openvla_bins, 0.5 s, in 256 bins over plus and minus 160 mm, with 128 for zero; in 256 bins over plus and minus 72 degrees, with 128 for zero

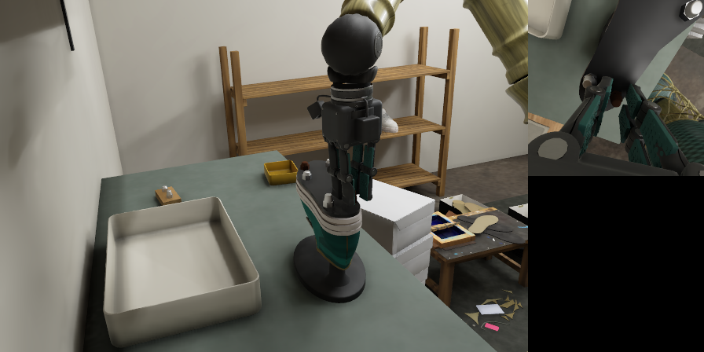R 146 20 743, 8 92 38, 90 -23 37, 22. Base. Camera 517, -7 -93 -37

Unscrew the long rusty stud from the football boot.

129 132 130 128 129 128 22 128 128 128
